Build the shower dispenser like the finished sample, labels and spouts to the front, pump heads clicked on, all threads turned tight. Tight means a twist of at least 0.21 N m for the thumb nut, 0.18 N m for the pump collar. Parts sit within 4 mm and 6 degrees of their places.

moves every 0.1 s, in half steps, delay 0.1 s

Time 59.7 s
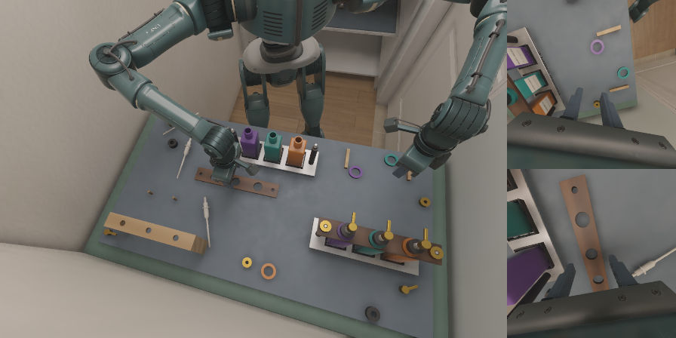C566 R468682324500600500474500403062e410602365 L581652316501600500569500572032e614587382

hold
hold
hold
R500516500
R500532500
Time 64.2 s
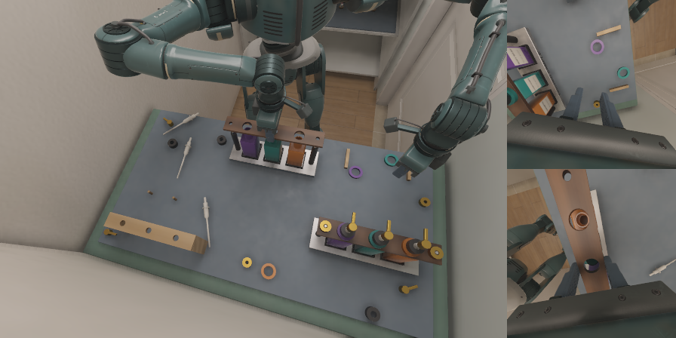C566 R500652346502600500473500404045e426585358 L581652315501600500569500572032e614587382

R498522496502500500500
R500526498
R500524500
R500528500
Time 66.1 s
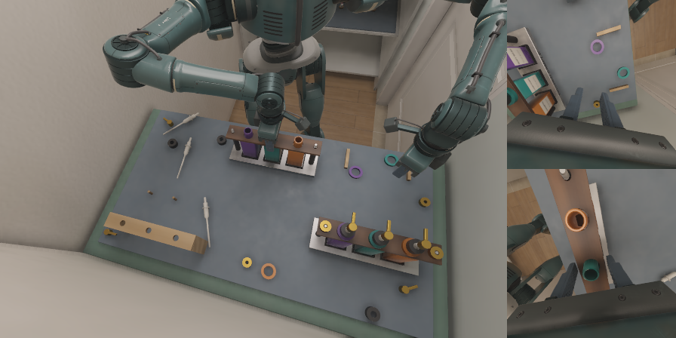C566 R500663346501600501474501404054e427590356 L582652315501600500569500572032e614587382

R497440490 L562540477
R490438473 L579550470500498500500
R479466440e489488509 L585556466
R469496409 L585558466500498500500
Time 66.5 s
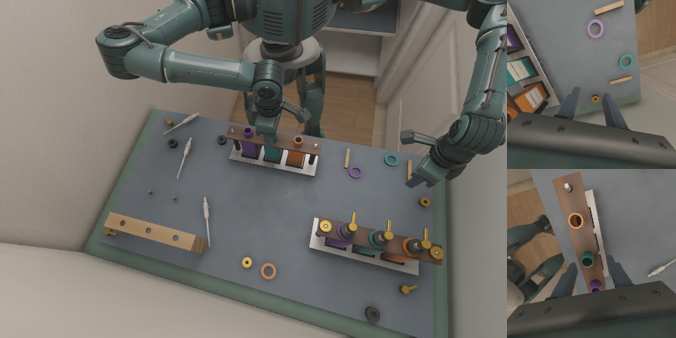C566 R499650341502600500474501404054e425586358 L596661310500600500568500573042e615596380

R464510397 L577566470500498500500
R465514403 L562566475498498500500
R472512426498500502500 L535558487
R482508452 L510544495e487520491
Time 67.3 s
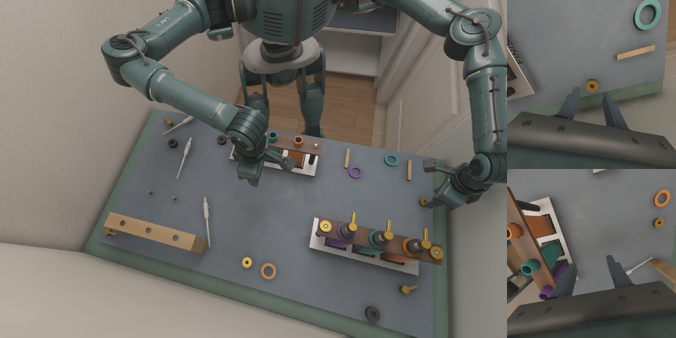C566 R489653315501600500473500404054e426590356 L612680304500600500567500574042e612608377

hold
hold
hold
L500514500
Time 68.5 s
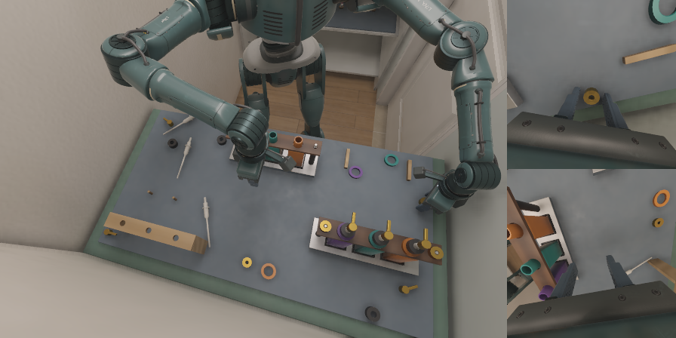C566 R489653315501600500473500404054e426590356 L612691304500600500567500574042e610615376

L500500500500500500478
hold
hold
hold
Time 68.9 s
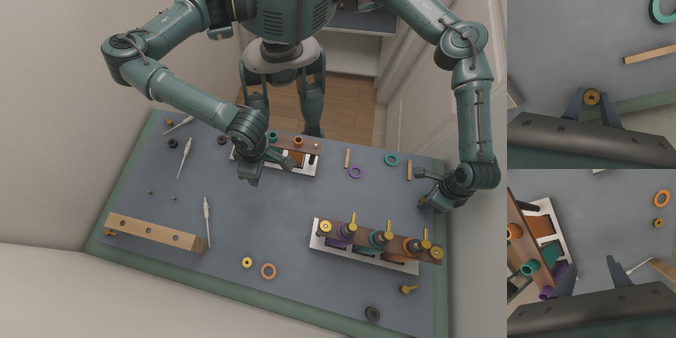C566 R489653315501600500473500404054e426590356 L612691304500600500567500574027e610615376

hold
hold
L500500500502500500492
hold
hold
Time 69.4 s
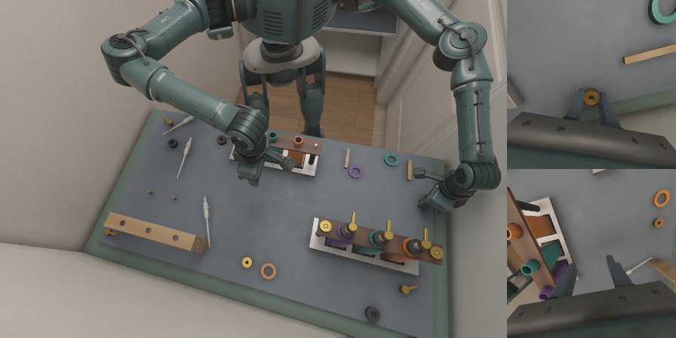C566 R489653315501600500473500404054e426590356 L612691304500600501567499574026e609615375

hold
hold
L500478500
L494454502
Re500502500 L469438514e525444514
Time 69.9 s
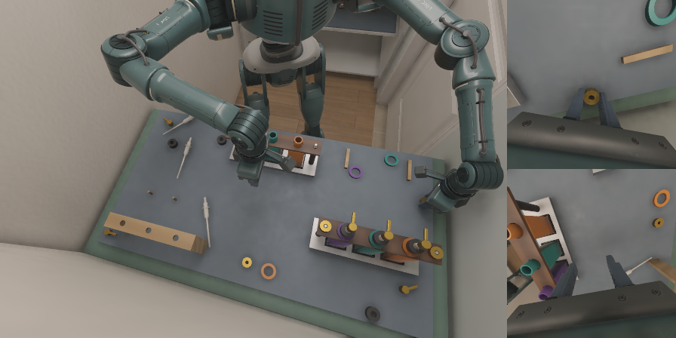C566 R489653315500600500473500404054e426590356 L611686304500600501567499574026e611612376

L440436525
L421440536
L411448539
L407452539e499450508
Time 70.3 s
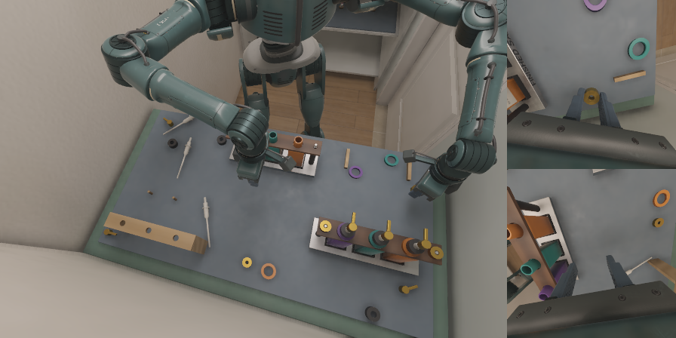C566 R489653315501600500473500404054e426591356 L595673311501600500567499574026e616600380

L405452541e494454506
L405452541e488460501
L405454541
L405454541
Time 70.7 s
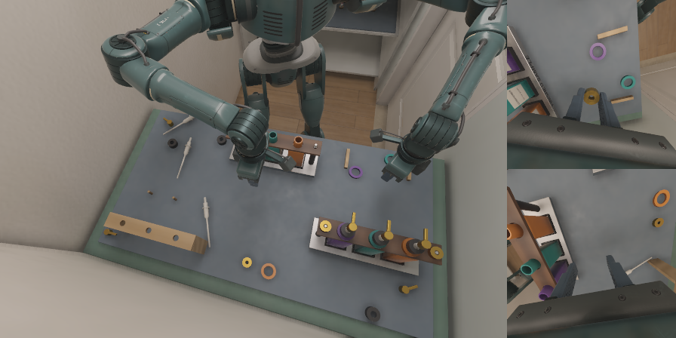C566 R489653315501600500473500404054e426591356 L574663320501600500567500574026e613590380

R500500500 L407454541
L407452539e462460493
L407452539
L405452541
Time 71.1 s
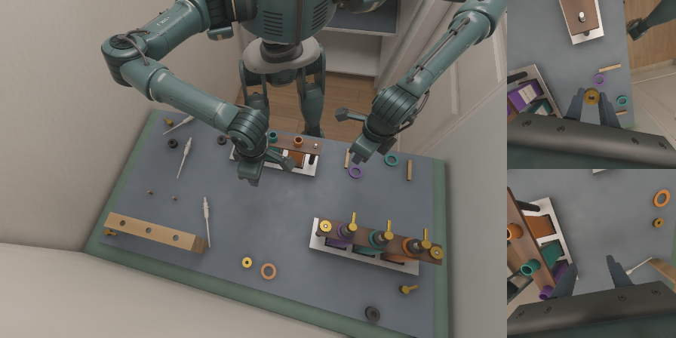C566 R489653315500600500473500404054e426591356 L553652329501600500567500574026e605582379

L407456541
L409464539
L419476534500500500500
L450504522e467492491
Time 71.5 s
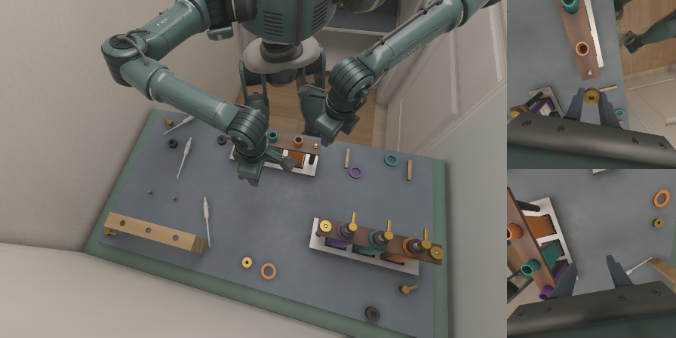C566 R489653315500600500473500404054e426591356 L533644337501600500567499574026e595577376

L483528509e487504493
L500524500
hold
hold
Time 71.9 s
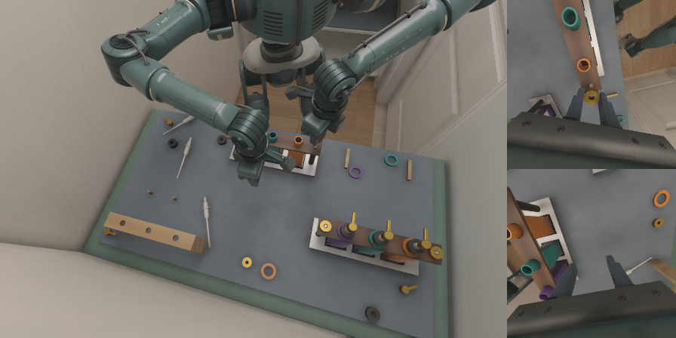C566 R489653315500600500473500404054e426591356 L531648338501600500567499574026e593577375

hold
L500500500
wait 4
L500516500
L500530500
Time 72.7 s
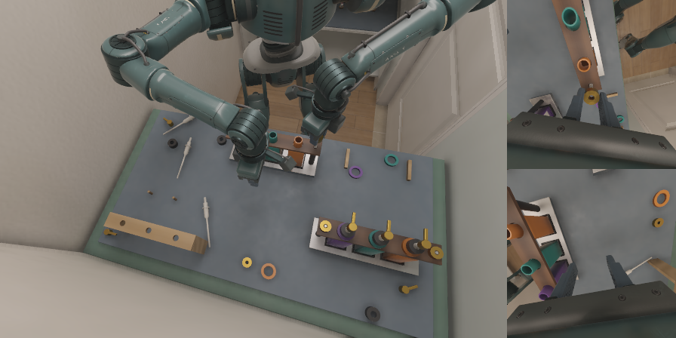C566 R489653315501600500473500404054e426591356 L531649338501600500567500574026e593578375

L500534500
L500530498
L500526500
L500518500
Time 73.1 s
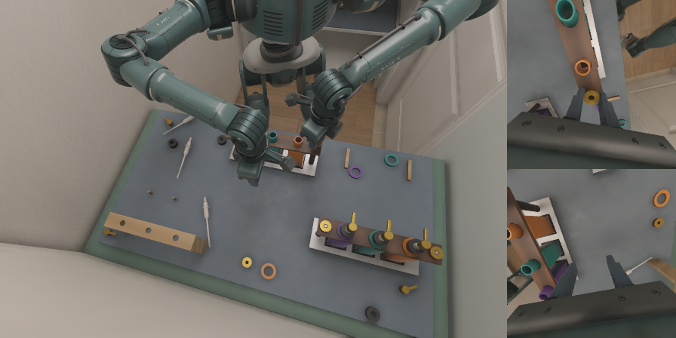C566 R489653315501600500473500404054e426591356 L531656338501600500567499574026e593582374

L500510500
hold
hold
hold
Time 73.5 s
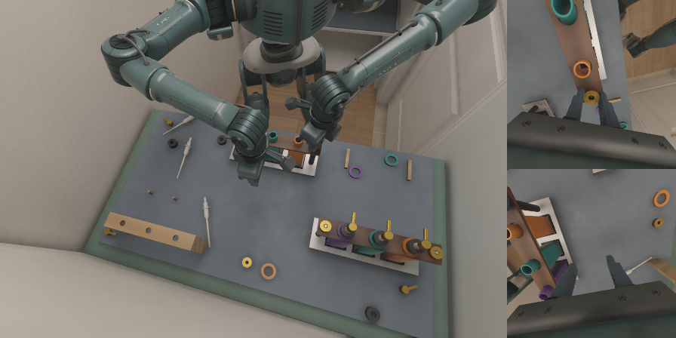C566 R489653315501600500473500404054e426591356 L531658338501600500567499574026e593582373

L500502500
L500504500
L500504500500504500500
L500502500500514500500
L500502500500554500500e502508498
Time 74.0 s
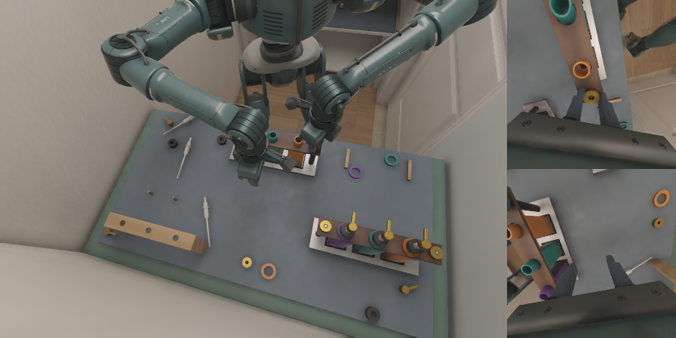C566 R489653315501600500473500404054e426591356 L531658338501600500571500571026e593583373

L500502500500596500504
L500502500502614500500e506522494
L500502500502616500500
L500502500500616500500e506516496
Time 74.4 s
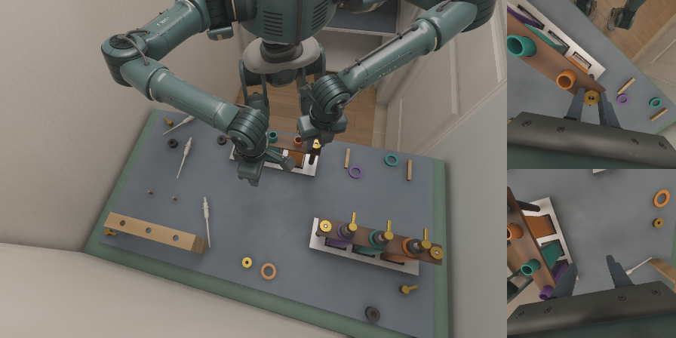C566 R489653315501600500473500404054e426591356 L531658338501600500600499498025e594587372

L500502500500616500500
L500502500500618500500e504518496
L500502500500618500500
L500502500500616500500e504514498
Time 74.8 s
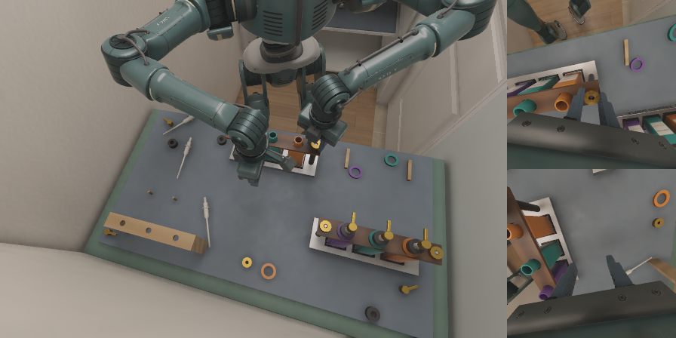C566 R489653315500600500473500404054e426591356 L531658338501600499561499421025e596591372

L500502500502616500500
L500502500500616500500e504512498
L500502500500618500500
L500502500502618500500
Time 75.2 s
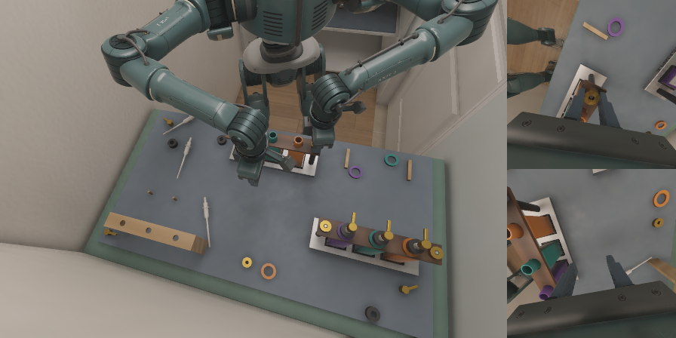C566 R489653315501600500473500404054e426591356 L531658338501600499477499403025e597593371

L500502500502618500500e502514498
L500502500502618500500
L500502500502616500500e500510498
L500502498500616500500
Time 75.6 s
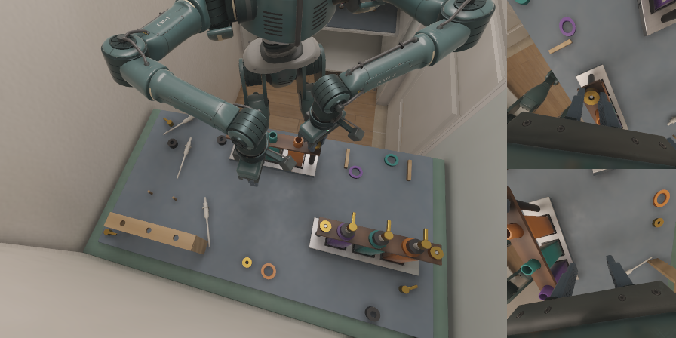C566 R489653315500600500473500404054e426591356 L531659338500600499410500456025e597596371

L500502498500614500500
L500502498500594500500e498508498
L500502498500570500500
L500502498500540500500
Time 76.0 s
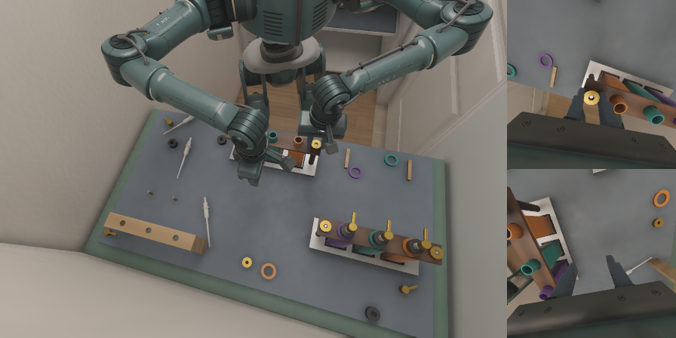C566 R489653315501600500473500404054e426591356 L531659338500600499404501526025e598598371

hold
hold
L500502498500496500510
L500502498500484500500
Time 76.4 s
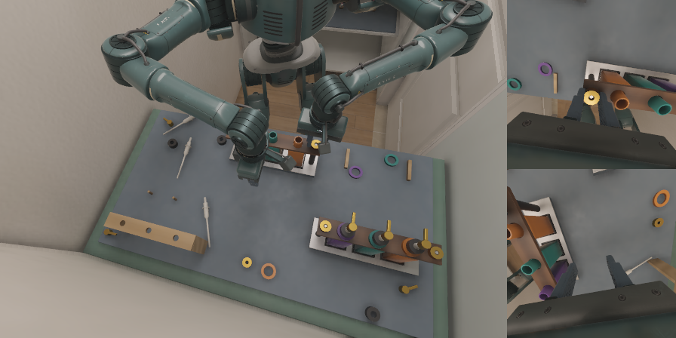C566 R489653315501600500473500404054e426591356 L531659338500600500405501531030e598599371

L500502500500444500500
L500500502500404500500e498484502
L500498500500388500500
L500498500500384498500
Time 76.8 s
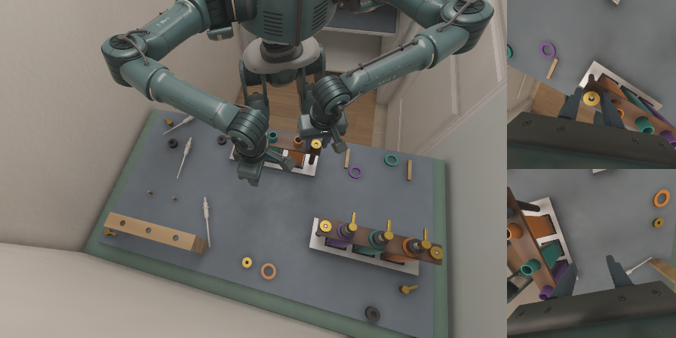C566 R489653315501600500473500404054e426591356 L531659338500600499404500470035e597597371

L500500500500382500500e496490500
L500500500500384500500
L500500500500382500500e498486502
L500500500500382500500
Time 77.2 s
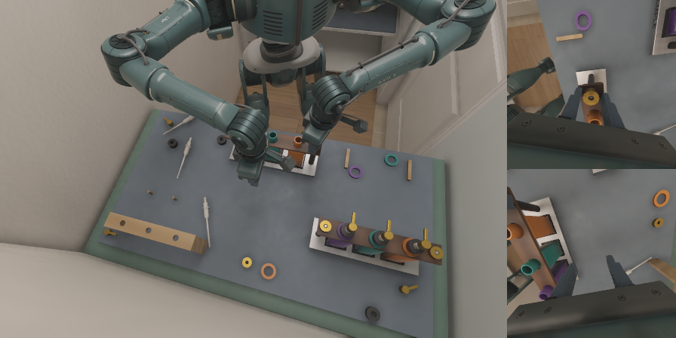C566 R489653315500600500473500404054e426590356 L531659338500600500463500407035e597594371

L500500500500384500500
L500500500500384500500e494484502
L500498500500382500500
L500498502500382500500e496482504
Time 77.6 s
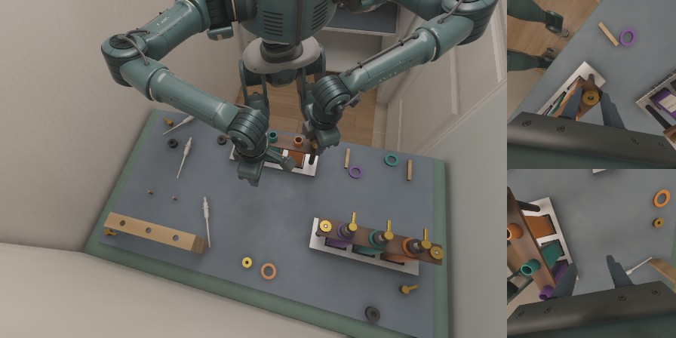C566 R489653315500600500473500404054e426591356 L531659338500600500550499413035e596591372

L500500502500384500500
L500500500500384500500e490482501
L500500500500382500500
L500500500500382500500
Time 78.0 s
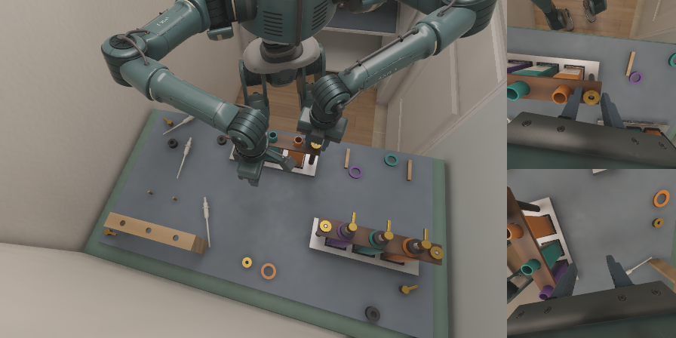C566 R489653315501600500473500404054e426591356 L531659338501600499599499485035e595587372

L500500500500384500500e492480503
L500500500500384500500
L500500500500382500500e490476505
L500500500500388500500
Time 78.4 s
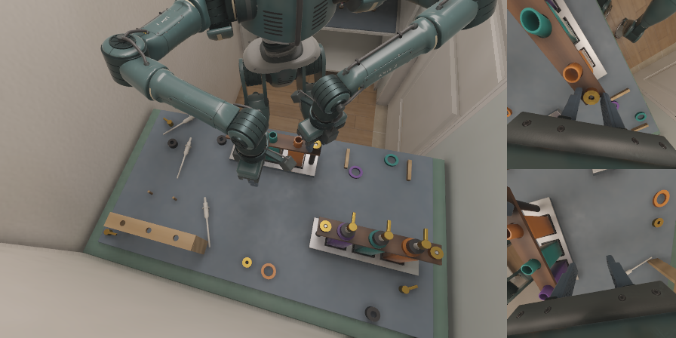C566 R489653315500600500473500404054e426591356 L531659338501600500574500567035e593583373

L500500500500408500500
L500500500500438500500
L500500500500470500500
L500500500500502500485
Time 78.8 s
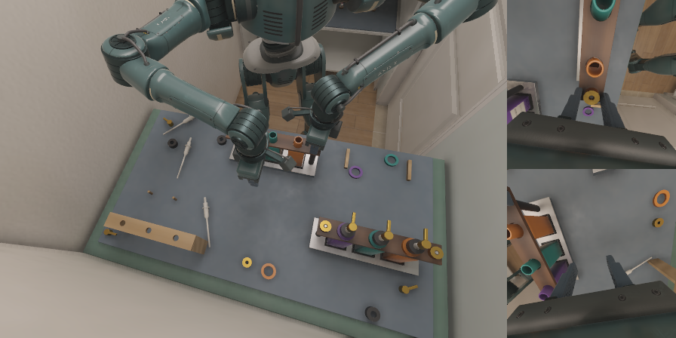C566 R489653315500600500473500404054e426591356 L531659338501600500533500594035e592581374

L500500500500552500500e502504500
L500500500500596500500
L500500500500614500500
L500500500500616500500e510520495
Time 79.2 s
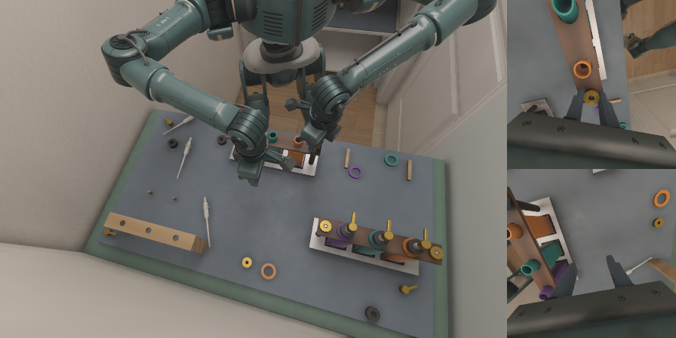C566 R489653315501600500473500404054e426591356 L531659338501600500581500559025e593584373

L500500500500618500494
L500500500502618500500e506518496
L500500500502618500500
L500500500500618500500e504516496
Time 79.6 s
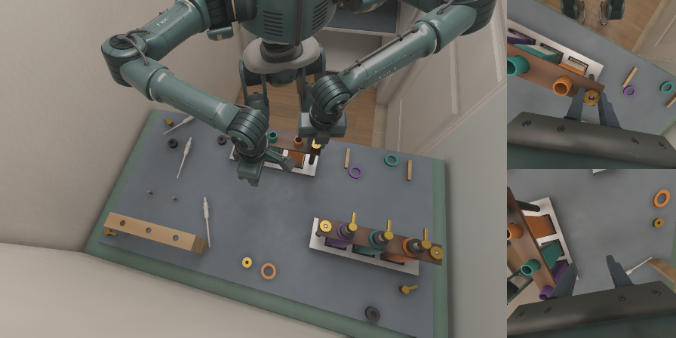C566 R489653315500600500473500404054e426591356 L531659338501600500596499473025e595588372

L500500500500616500500
L500500500500616500500
L500500500500616500500e504514498
L500500500500618500500
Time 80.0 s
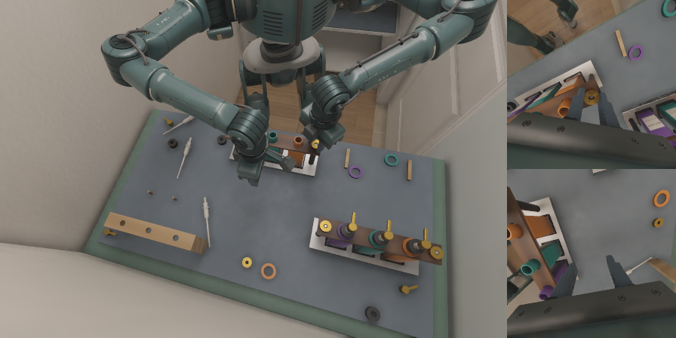C566 R489653315500600500473500404054e426591356 L531659338501600499540499408025e596592372

L500500500502618500500e502512498
L500500500502616500500
L500500500500616500500
L500500500500618500500e500510498
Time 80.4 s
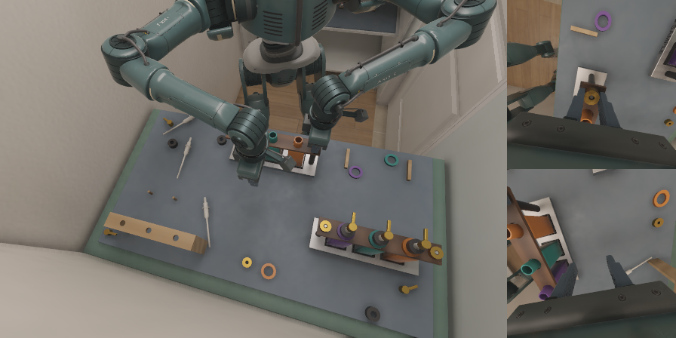C566 R489653315501600500473500404054e426591356 L531659338500600499454500411025e597595371

L500500500500618500500
L500500500500618500500e500510498
L500500500500618500500
L500500500500612500500e498508498
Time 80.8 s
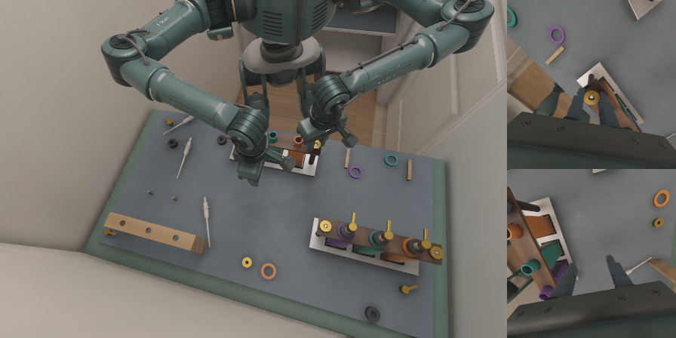C566 R489653315501600500473500404054e426591356 L531659338500600499402500481025e598598371

L500500500500592500500
L500500500500564500500
L500500500500534500500
hold
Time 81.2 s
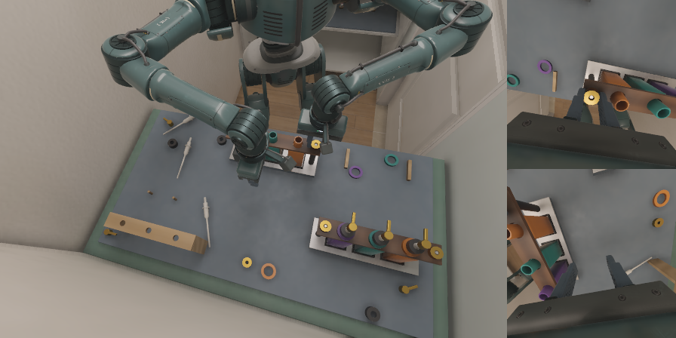C566 R489653315501600500473500404054e426591356 L531659338500600499405500531025e598599371

L500500500500502500500
hold
hold
L500500500500496500510
L500500500500486500500
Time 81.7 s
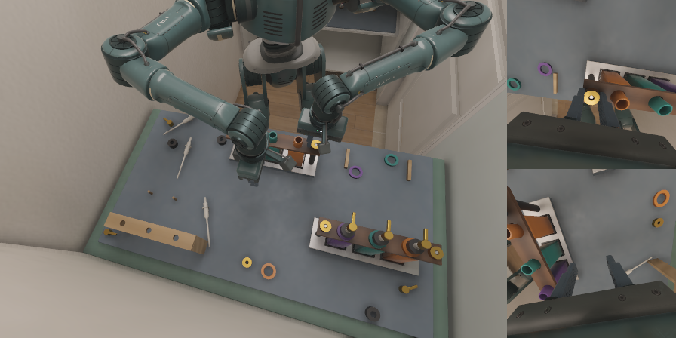C566 R489653315501600500473500404054e426591356 L531659338500600499405500531026e598599371

L500500500500446500500e496490500
L500500500500404500500
L500498500500388500500
L500500500500384500500e498486502
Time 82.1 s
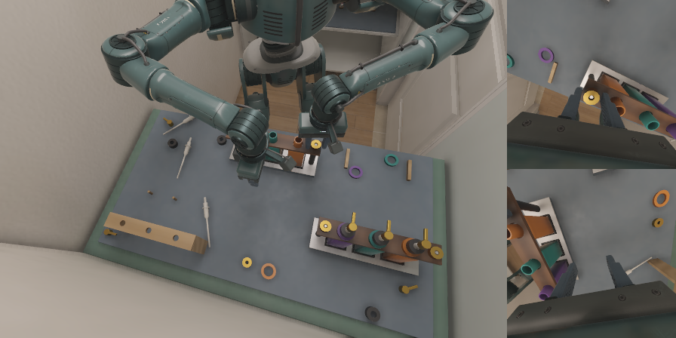C566 R489653315501600500473500404054e426591356 L531659338500600499402500481035e598598371

L500500500500384500500
L500500500500382500500
L500500500500382500500e496484502
L500500500500382500500
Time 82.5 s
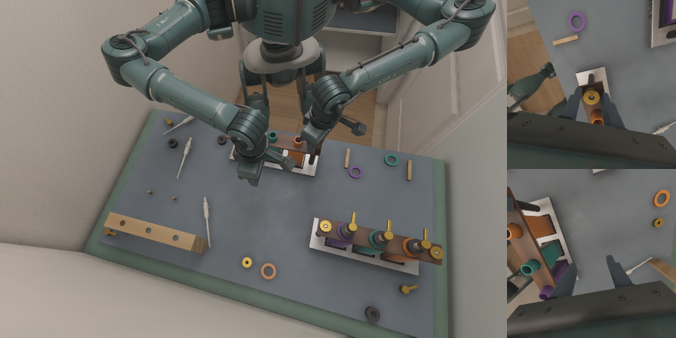C566 R489653315500600500473500404054e426591356 L531659338500600499453499412035e597594371

L500500500500382500500
L500500500500384500500e496488502
L500500500500382500500
L500500500500384500500e494484502
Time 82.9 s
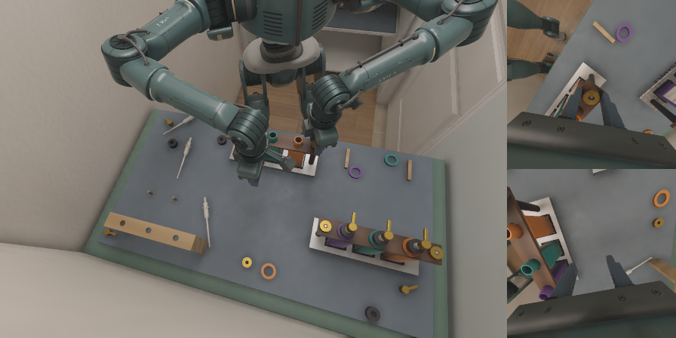C566 R489653315500600500473500404054e426591356 L531659338501600499540499408035e596592372

L500500500500384500500
L500500500500382500500e496482504
L500500500500384500500
L500500500500384500500e494480504
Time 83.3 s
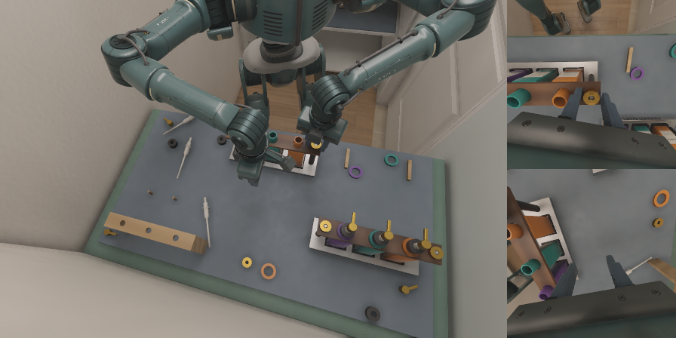C566 R489653315500600500473500404054e426591356 L531659338501600499596499473035e595588372

L500500500500382500500
L500500500500382500500e492478505
L500500502500384500500
L500498500498388500500
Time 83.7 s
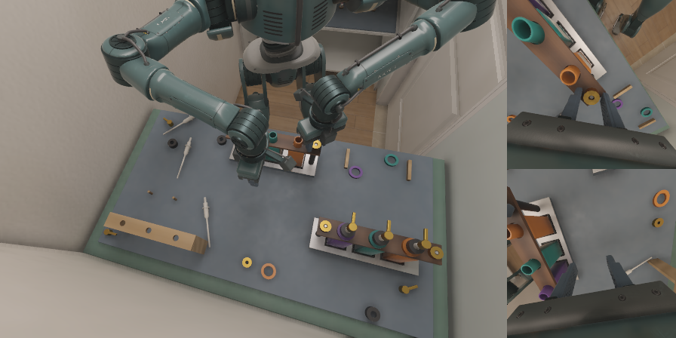C566 R489653315500600500473500404054e426591356 L531659338501600500581500558035e593583373

L500500500500408500500e494480506
L500500500500436500500
L500500500500470500500
L500500500500504500485
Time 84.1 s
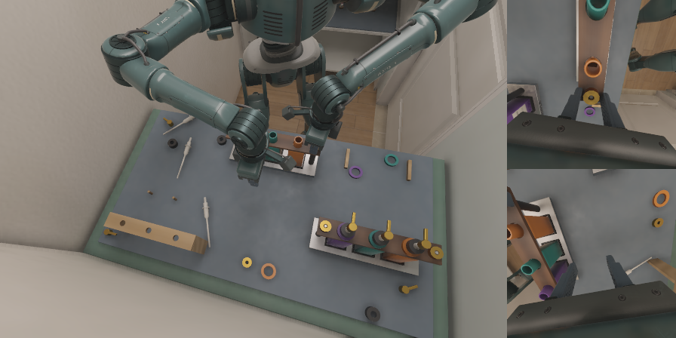C566 R489653315501600500473500404054e426591356 L531659338501600500534500594035e592580374

L500500500500552500500
L500500500500596500500
L500500500500614500500e510522495
L500500500500616500500
